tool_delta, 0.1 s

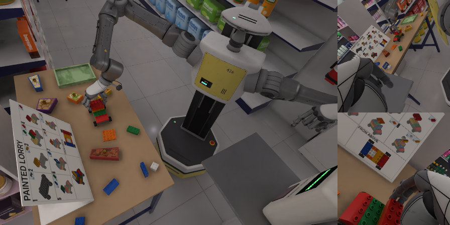R -255 783 629, 0 100 1, -87 1 -49, 57, tips 13 15 134, 26 88 135, 7 88 135, -11 46 60. L 621 489 396, 1 100 0, 100 -1 -9, 55, tips 11 -2 134, 16 -100 136, 7 -47 80, -11 -44 71. Base. Camera 867, 13 77 62, 99 -16 0

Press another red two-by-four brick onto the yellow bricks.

R497500505500500500485t501537491i498480497m499483496r500500500 L500500500500500500499t500499500m500500500r500500499 B500500500
